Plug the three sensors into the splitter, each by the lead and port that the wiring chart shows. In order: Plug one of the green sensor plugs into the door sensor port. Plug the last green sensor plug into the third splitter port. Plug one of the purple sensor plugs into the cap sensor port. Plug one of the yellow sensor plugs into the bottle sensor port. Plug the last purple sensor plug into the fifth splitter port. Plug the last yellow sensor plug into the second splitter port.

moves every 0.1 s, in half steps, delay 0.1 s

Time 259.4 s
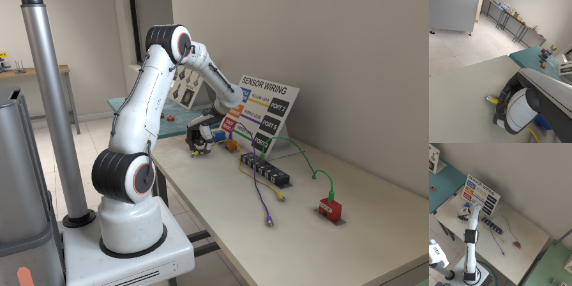C520 R478631571491599490426500567000t524552655i526577658m509562605r486557594l470555585e471513480

Rt504528484i506474482r500500496l501501496
Rm500500495r500500496l501501496
Rt504525486i505477485m500500495r500500496l501501496
Rt504522488i505479487m500500496r500501496
Rt503519490i504482489m500500496r500501496l500501497
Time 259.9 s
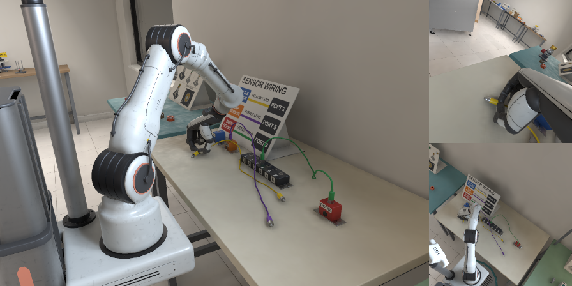C520 R478631571491599490426500567000t524555654i527574656m509562598r486557588l470556579e471513480

Rt503516492i503485491m500500496r500501496l500501497
R501496497t502512495i502489494m500500496r500501496l500501497
R501490497t502509496i502491495m500501496l500501497
R499482498t501506497i501494497m500502498r499502499l500501499
R498472497t501504498i501496498m500501502r499501501l500500502
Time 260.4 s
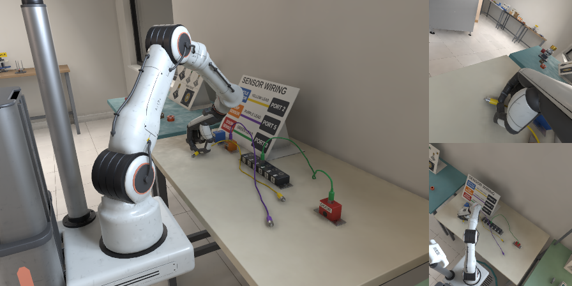C520 R478630571491599490426500567000t524555655i527574657m509562591r486558582l469558574e470513479

R497466499499502496500m500500505r500500504l501499504
R499466503496504488500m500499506r500499504l501498504
R498462508495506479500i501495497
R499454513497508471500t502506498i501494497r500500501
R501448516498510465500t502507497r500500501
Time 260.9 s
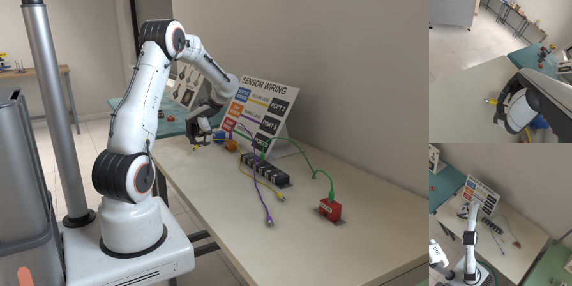C520 R478622572500599488428508569000t524554655i527575657m510562597r486558586l470557578e466510476

R504446519501512463500i501493496l501500501
R506450523504512463500t501508497
R506456523505512465500t501508496i501492495m499500501
R508462526508512465500t502509496
R511468526509512464500i502491495
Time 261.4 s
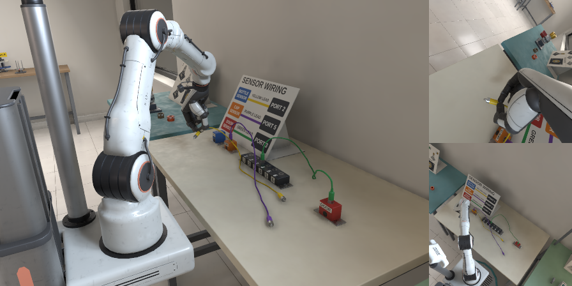C520 R482609578531594487443529577000t524554655i526575657m509562597r486558587l470557579e457504470

R512472528511512463500t502510495i502490495
R514478527512512465500
R517482527515510465500
R518486529517508464500t502512494i502489493m500500499r500500499l500500499
R520488530517508464500
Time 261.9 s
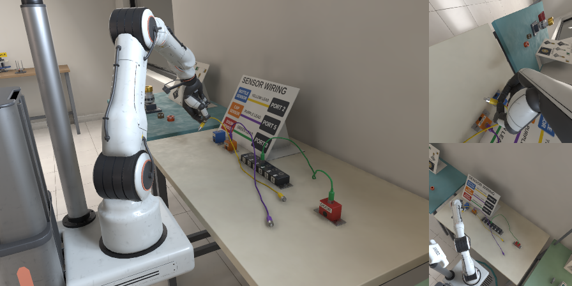C520 R487602587557581490463536586000t524554655i527574657m509562598r486558587l470557579e451503469

R522492531518508466500
R524496532520506469500
R526500533523502470500t502509496i502491495
R524502535522500472500t501506497i501494497
R523504533523500474500t501504498i501496498m500500502r500500501l501500501
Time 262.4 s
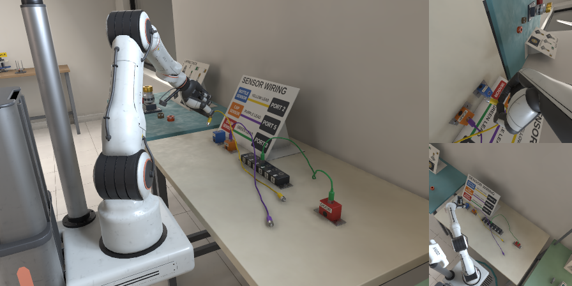C520 R495599597578562499479528594000t524555655i527574657m509562597r486558586l469557578e448504472

R523504530523498477500
R522504528523496477500m500500503r500500502l501500502
R520506522522494480500
R517506517524492481500
R514504510521492485500
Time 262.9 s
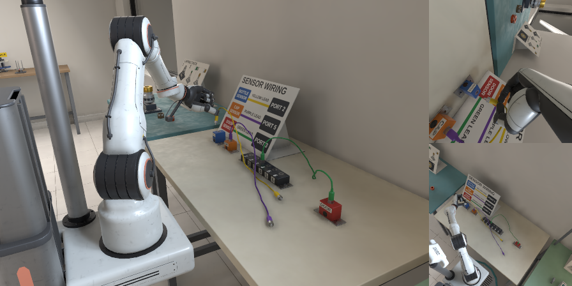C520 R501599606589545511481512598000t524554655i527575657m509562600r486558588l470556580e447508478

R509504506518492487500
R507502503512494492500m500500501r500500501l500500501
hold
hold
hold
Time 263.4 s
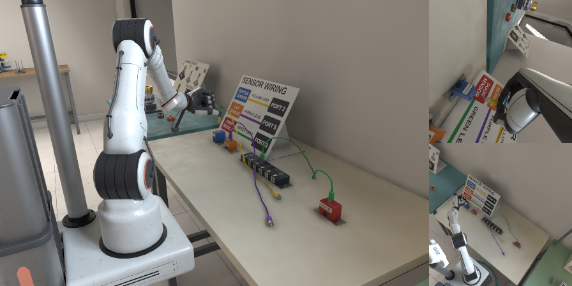C520 R503599609591535522476500597000t524554655i527575657m509561600r486558589l470556581e448509480

hold
hold
R497514495
R494528492
R495530493
R498522494502500499500
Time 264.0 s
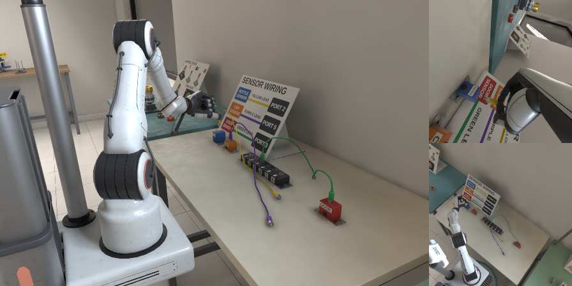C520 R502603609591535522476501597000t524554655i527575657m509561601r486558589l470556581e448510481

R499510496
hold
R499498498m500500499
Rr500500499l501500499
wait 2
R499500498
R500502500
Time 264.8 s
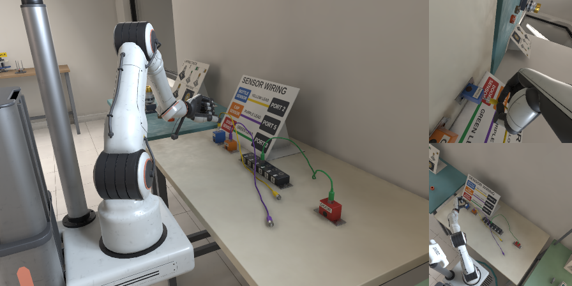C520 R502606608591534522477500597000t524554655i527575657m509561600r486558589l470556580e448511483

R500506500
R499506498
R498506497
R499506496
R501506494
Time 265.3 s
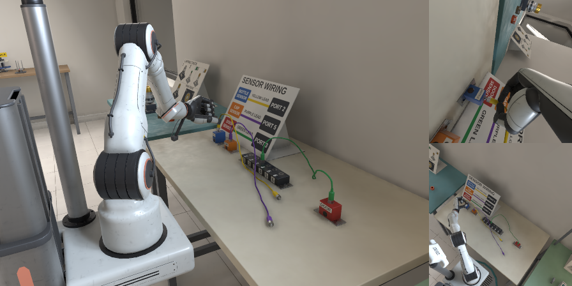C520 R502607609591534522476500597000t524554655i527574657m509561600r486558588l470556580e448512484

R500506490
R499508488
R499508488
Rl500500501
R500510493m500500501r499500501
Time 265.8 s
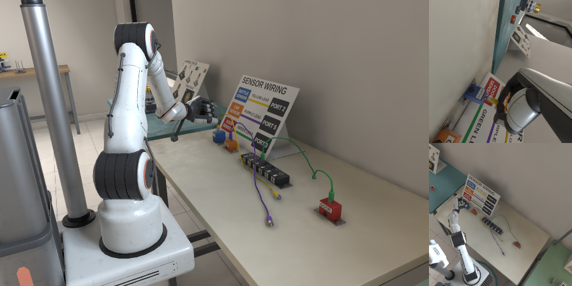C520 R502607607591534522477499597000t523554655i527575657m509561600r486558588l470556580e448511483

hold
hold
hold
R499502496
R501494497
R502488499
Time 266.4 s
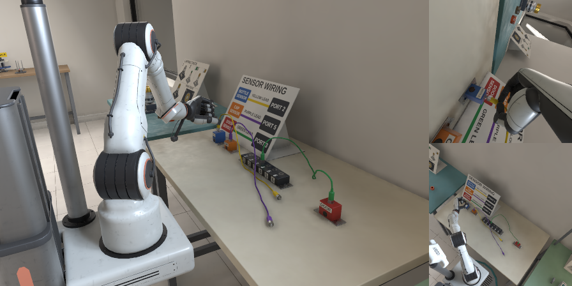C520 R502607607591535522477500597000t524554655i527575657m509561601r486558589l470556581e448511483

R502482499
hold
R499494498
hold
hold
R503502501
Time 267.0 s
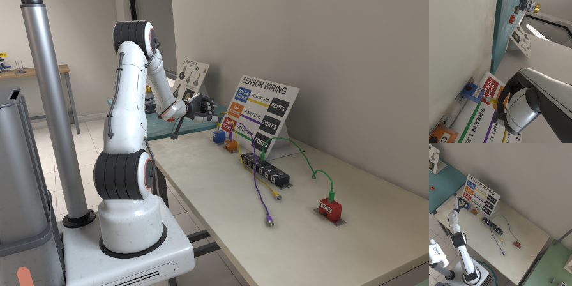C520 R502605607591534522477500597000t524554655i527575657m509561601r486558589l470556581e448510482

R507506503
R506508501
R502508499
R499506498
R499506498
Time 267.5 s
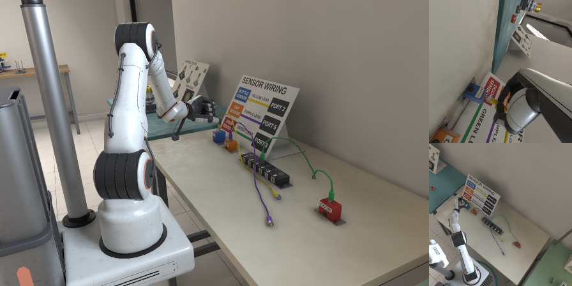C520 R503607608591534522477500597000t524554655i527575657m509561601r486558589l470556581e448511483

R497504495
R494504492t501505498i500495497m500501499r500500499l501500499
R493504490t502506498i501494497
R493506490t501507497i501493496
Rt502507497
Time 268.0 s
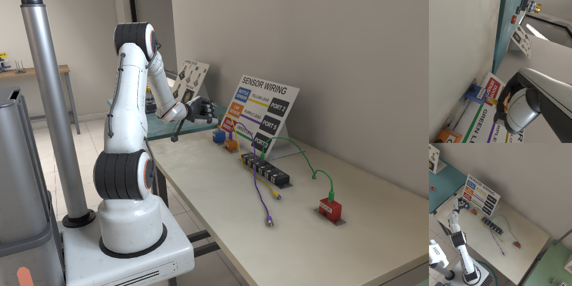C520 R502608607591534522477500597000t524555655i527575657m509562599r486558589l470556580e448511483

Ri502492496m500500499r500500499
Rt502508496l500500499
Rt502509496i502491495
hold
Rt501510495i501490494m500500499r500501499
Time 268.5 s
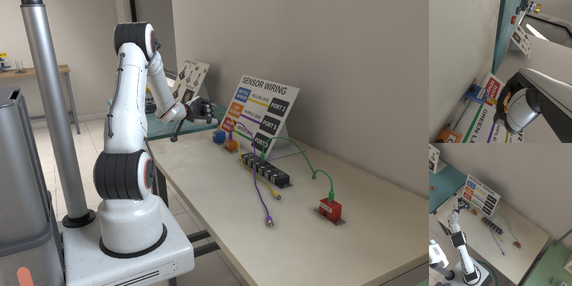C520 R502608607591534522477499597000t524555655i527575657m509562599r486558588l469556579e448511483

hold
Rt502511494i502489493l501501499
hold
R498506494t503512494i503488493m500500499r500500499
R498510494
R498518494t502514493i502486492m500500499r500500499l500500499
R500526493
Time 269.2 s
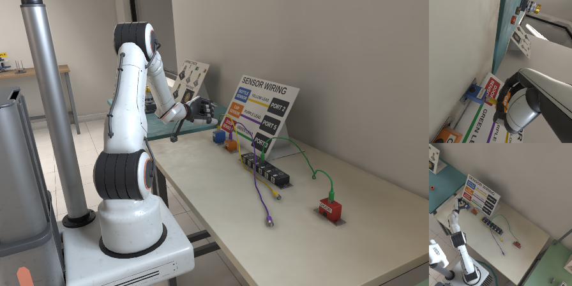C520 R502607607591534522476499597000t525555655i530575658m509562597r486559586l470557578e448511483

R500528493
R500528493t504515492i504484490m500500499r500500499
R500532493
hold
R501524494t504517491i504483489m500500499r500501499l501500499
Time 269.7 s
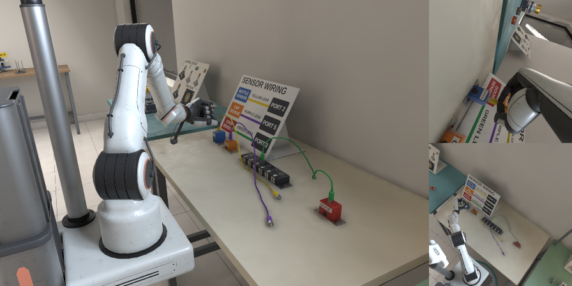C520 R501609607591534522477499597000t523555655i526575657m510562596r486559585l469557577e448512484

R501512494
R499500496
R499496496t504518490i504481488m500500498r499500499l500501499
R499494496
R499498496t504519489i504481487r500501498
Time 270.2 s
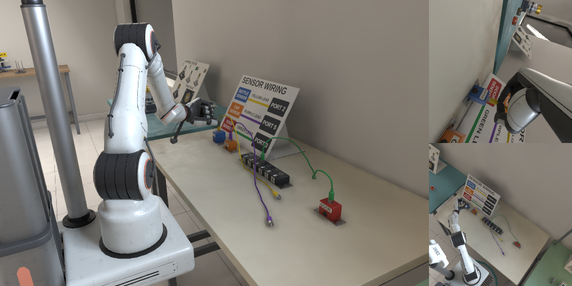C520 R501609607591534522476500597000t523555655i526575657m510562595r486559584l470558576e448512483

R499502498
Rt504521488i504479486l501500499
hold
R499502496i504478485m500501499
Rt505522487r499500499
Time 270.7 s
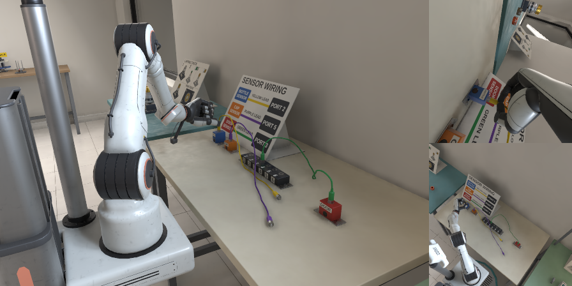C520 R501609607591534522476500597000t523555655i527575658m510562593r486560583l470558575e448512484

hold
Rt504516491i503485489m499499502r500499502l501500502
Rt502504497i500498496m499499508l501497504
Rt502495500i499508499m500499506r500498509l501498508
Rt502493500i499510499m500497507
Rt501492501i499510501m500499505r500499506l500500505
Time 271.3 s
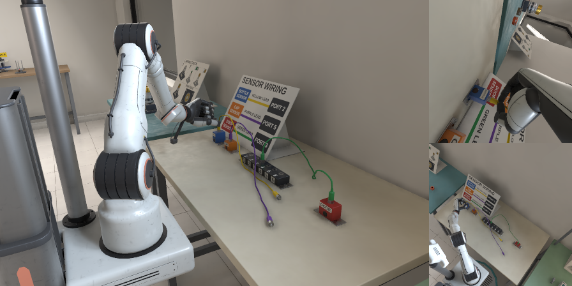C520 R501609606591534522476500597000t524555654i526577656m509562599r486558587l470556579e448512484

Rt501494501i499504501r500500503
Rt501497501i500500501m500501502
R499498498t500498500i500501500m500501502r500500501
R488498496t499496500i499505500
R475494493t500496500
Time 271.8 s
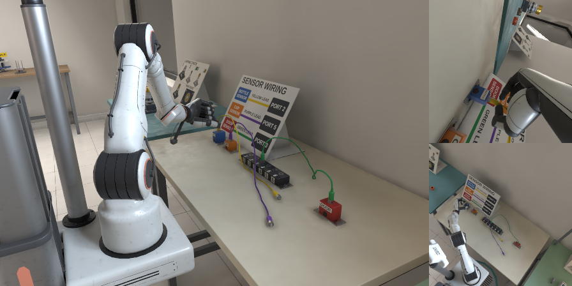C520 R501610606591534522476500597006t525546655i525586657m509561604r486557593l470556584e448512484

R465484488
R463474485501502502500t500499500
R473474472508510504500
R489474459517520507500
R499476450523526508500
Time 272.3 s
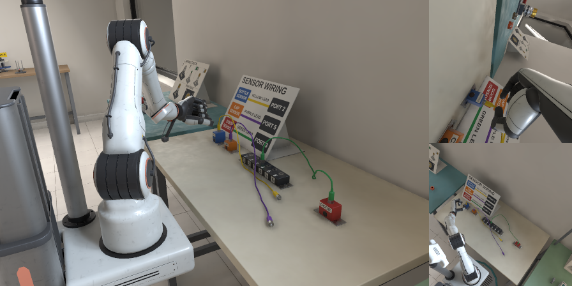C520 R493606603591535520479497598012t524543655i524591657m509561605r486557593l470556584e444509480

R500474444525530507500
R502476440525530507500
R502478440525530507500
R507482439523530506500
R507482439525530505500
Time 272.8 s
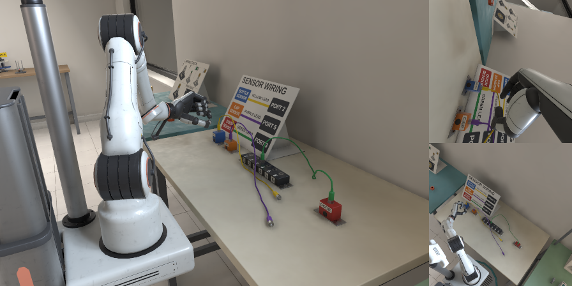C520 R493599587592540506505474596012t524543655i524591657m509561605r486557593l470556584e441506475

R510484440525532505500
R510486440525532505500
R511490439524530503500
R512490440524530500500
R514490439526532502500
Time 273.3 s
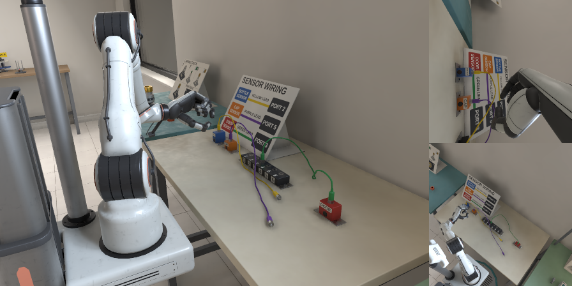C520 R495596571589545493531453583012t524543655i524591657m509561605r486557593l470556584e439504472

R514492439526532502500
R516492438524532500500
R517494440524532500500
R517496440524532500500
R517498440523530498500
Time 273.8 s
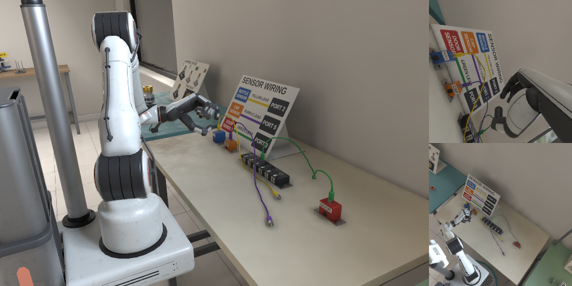C520 R499594554584550480551436558012t524543655i524591657m509561605r486557593l470556584e439504472

R518498439523530498500
R520498440523532498500
R519498443522532497500
R519500443524532496500
R519500443524532496500
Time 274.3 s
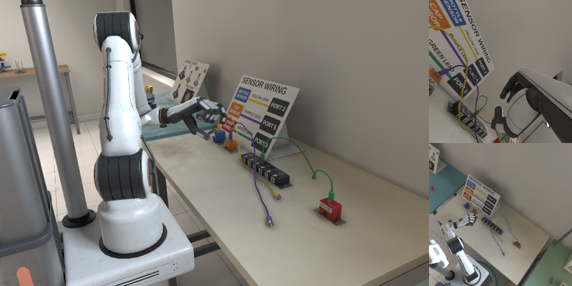C520 R503593538578555470562426526012t524543655i524591657m509561605r486557593l470556584e440505472

R517500444522532497500
R517500444522532497500
R519502443521534495500
R519502443521534495500
R518502446521532495500
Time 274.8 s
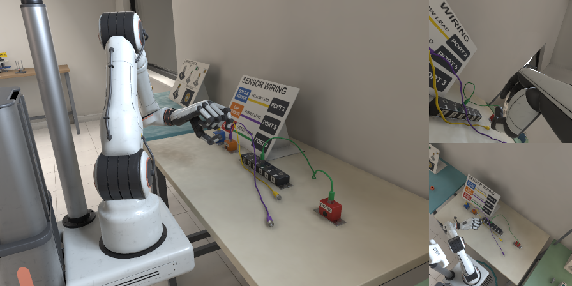C520 R507594523570560462562422491012t524543655i524591657m509561605r486557593l470556584e443505473

R517502447520532494500
R517502447520534494500
R518504449520534494500
R518504449520534494500
R517502451519532492500
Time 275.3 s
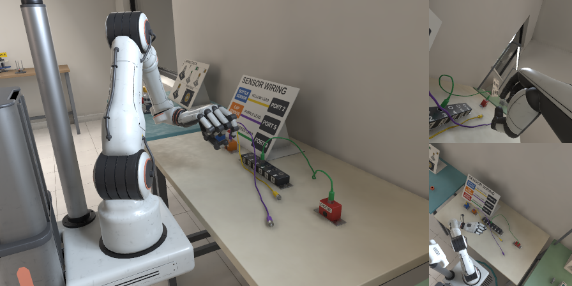C520 R511595508561565455550424457012t524543655i524591657m509561605r486557593l470556584e447505473

R516502453519532492500
R517504451517534493500
R516504453517534493500
R515504455517532493500
R514504454517532493500
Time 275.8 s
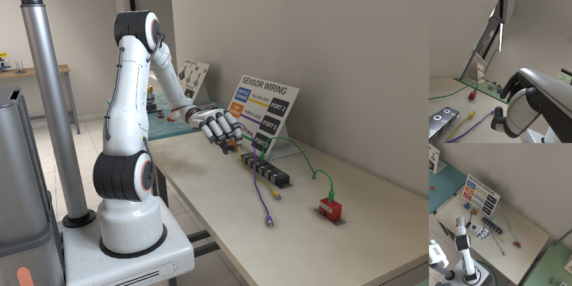C520 R515596495551570450527432432012t524543655i524591657m509561605r486557593l470556584e453505472

R515504455515534494500
R516504457515534494500
R515506458516534491500
R513506459514532493500
R507502475508520497500
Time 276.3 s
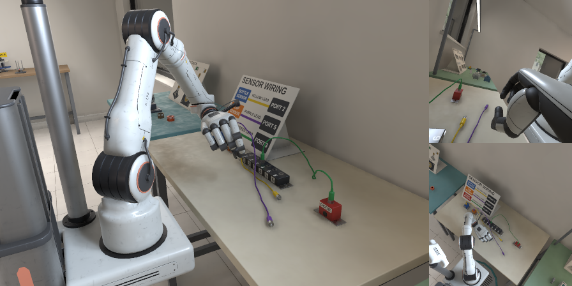C520 R518598483540575447499443418012t524543655i524591657m509561605r486557593l470556584e460504469

R503500491502506499500
hold
hold
R499498498
hold
R503500491504508499500
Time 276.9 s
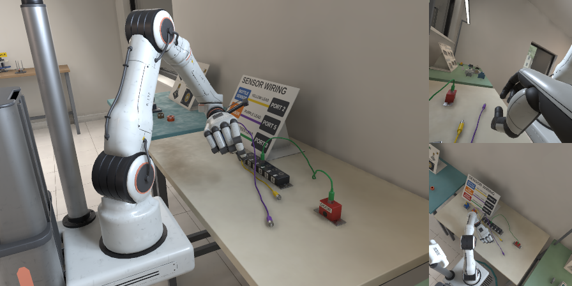C520 R519599480536576446491445417012t524543655i524591657m509561605r486557593l470556584e462504468

R509504474511522495500
R515508463514532493500
R516510460514534493500
R514510464514534493500
R512510465514534493500
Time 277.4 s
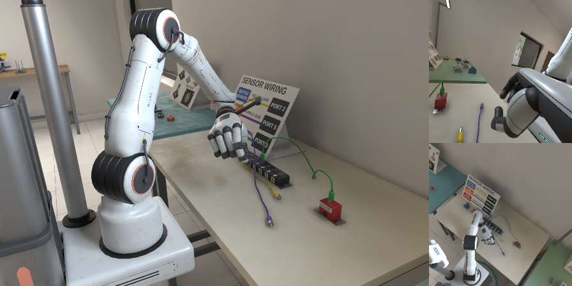C520 R522601474529579446471454416012t524543655i524591657m509561605r486557593l470556584e466504466

R513510466513534494500
R513514466513534494500
R514516468513536494500
R514516471513534494500
R515518473514534493500
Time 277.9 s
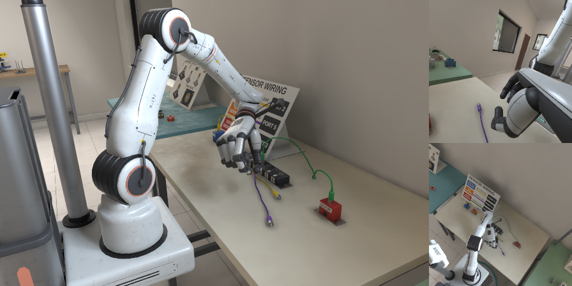C520 R525605465517584448441467426012t524543655i524591657m509561605r486557593l470556584e473504462

R513520474514536493500
R513520474513536494500
R513522476511534495500
R512522479512534492500
R512524479512536492500
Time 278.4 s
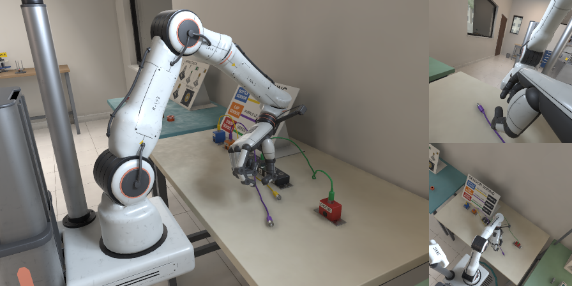C520 R528612459506589454418478447012t524543655i524591657m509561605r486557593l470556584e480506457

R511524480513534494500
R510524483512534496500
R510524486511534495500
R509524489511536495500
R508520490509532496500
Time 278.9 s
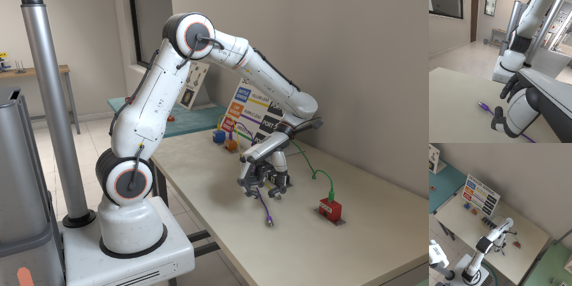C520 R531619455497592462404487477012t524543655i524591657m509561605r486557593l470556584e487507452

R507516493509524496500
R504510495507516495500
R501504497503508498500
hold
hold
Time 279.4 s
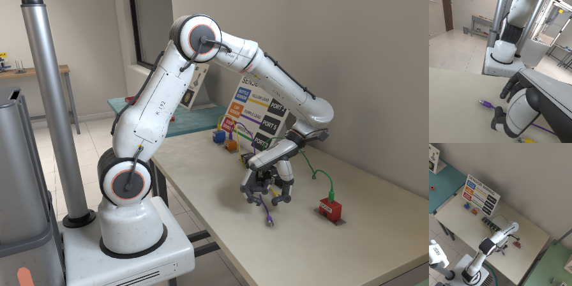C520 R532623454492594468400491496012t524543655i524591657m509561605r486557593l470556584e490508448

R499498498
hold
hold
R497500499
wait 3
R499506488
R500512478
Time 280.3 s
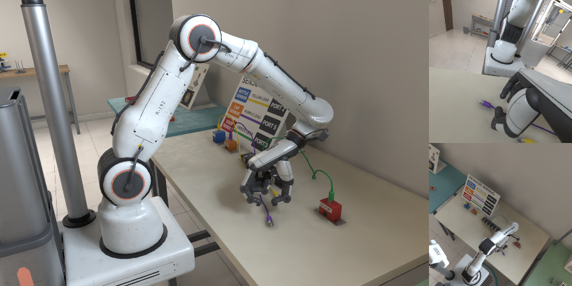C520 R532624454493595468400491496012t524543655i524591657m509561605r486557593l470556584e490508448

R501520477
R500522483
R500522490
R498518494502500499500
R499514496
